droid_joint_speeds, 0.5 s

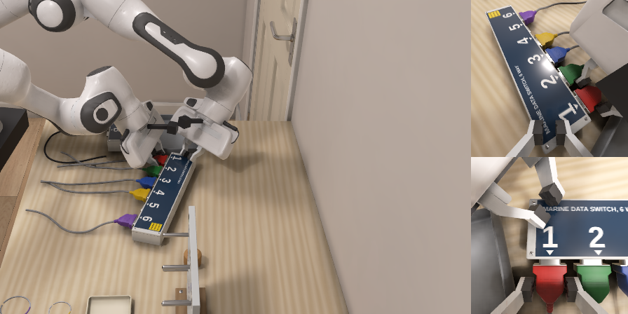R joints 72 62 -35 77 3 32 -117, 641 180 29, 53 -8 -85, -14 -99 0, 36. L joints -3 60 14 62 25 85 51, 728 174 53, -44 -56 -70, -78 62 0, 14. Camera 865 -1100 992, -1 81 -59, 100 6 7

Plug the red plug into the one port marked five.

[0.03, -0.02, -0.01, 0.05, -0.01, -0.01, 0.02, 1.00, 0.00, -0.01, 0.00, 0.01, 0.00, 0.00, 0.00, 0.83]
